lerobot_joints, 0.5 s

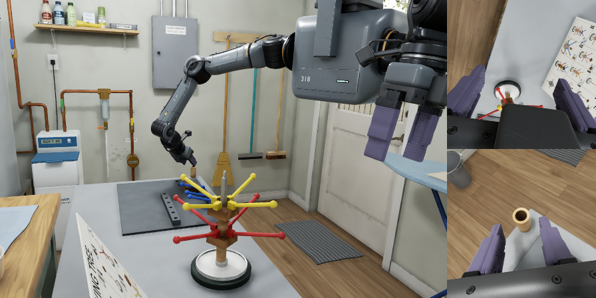R joints 69 66 -132 70 -75 -1 76, 137 -664 88, -67 -29 -68, -40 92 0, 46. L joints 135 55 -137 94 -72 24 -155, 521 413 434, 12 -9 -99, 98 -15 13, 94. Torso joints 780. Base. Camera 1037 610 550, -64 -73 -24, -76 65 4
{"right_j1.pos": 68.7, "right_j2.pos": 65.6, "right_j3.pos": -132.2, "right_j4.pos": 70.0, "right_j5.pos": -74.5, "right_j6.pos": -1.2, "right_j7.pos": 76.4, "right_grip.pos": 49, "left_j1.pos": 135.4, "left_j2.pos": 55.2, "left_j3.pos": -136.8, "left_j4.pos": 93.8, "left_j5.pos": -71.9, "left_j6.pos": 24.1, "left_j7.pos": -154.8, "left_grip.pos": 100, "t1.pos": 780.4, "forward.pos": 0.0, "left.pos": 0.0, "turn_left.pos": 0.0}

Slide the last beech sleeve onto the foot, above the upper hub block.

{"right_j1.pos": 62.4, "right_j2.pos": 65.9, "right_j3.pos": -127.8, "right_j4.pos": 67.4, "right_j5.pos": -72.3, "right_j6.pos": -2.5, "right_j7.pos": 74.9, "right_grip.pos": 49, "left_j1.pos": 135.4, "left_j2.pos": 55.2, "left_j3.pos": -136.8, "left_j4.pos": 93.8, "left_j5.pos": -71.9, "left_j6.pos": 24.2, "left_j7.pos": -154.9, "left_grip.pos": 100, "t1.pos": 780.0, "forward.pos": 0.0, "left.pos": 0.0, "turn_left.pos": 0.0}
